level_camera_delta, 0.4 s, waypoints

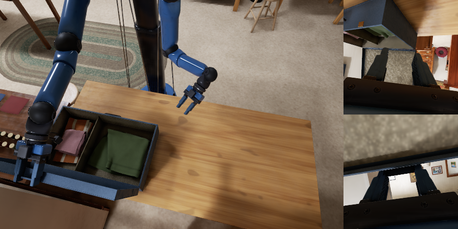R -485 683 135, -20 42 -88, 98 0 -22, 50. L 45 932 543, -60 59 -54, 67 0 -74, 47. Base. Camera 1170, -1 88 48, 100 1 0

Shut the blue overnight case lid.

R504495521499499500496 L500500500500500500500 B500500500
